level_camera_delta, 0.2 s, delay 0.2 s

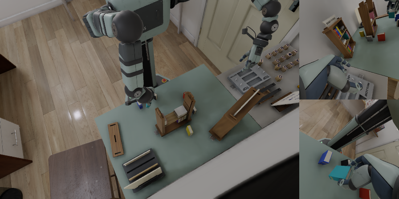R -72 796 407, 9 99 -14, 3 13 99, 24, tips 12 13 105, 13 62 105, 5 37 54, -9 35 49. L 420 748 565, -30 95 4, 13 0 99, 38, tips 13 -5 104, 13 -73 105, 5 -36 62, -8 -34 56. Base. Camera 891, -8 89 46, 100 9 0

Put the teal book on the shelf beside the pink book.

R522476481479559528485t501514498i501487498m500501499r500501499 L500500500500500500501t500501500i500500500m500499499r500500500 B500500500
